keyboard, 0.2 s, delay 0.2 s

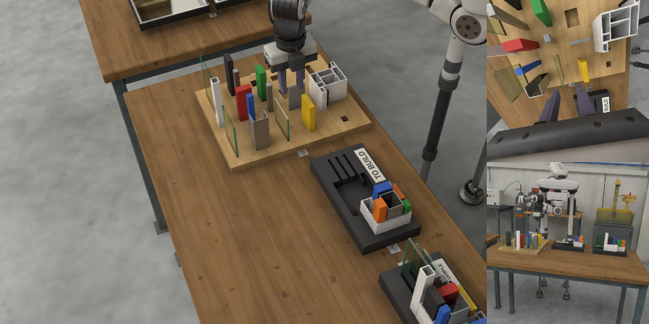R 38 913 1051, 0 100 -1, 94 0 34, 31. Base. Camera 1071, -6 74 67, 100 8 0

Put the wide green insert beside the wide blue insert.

> a22 f2 w42
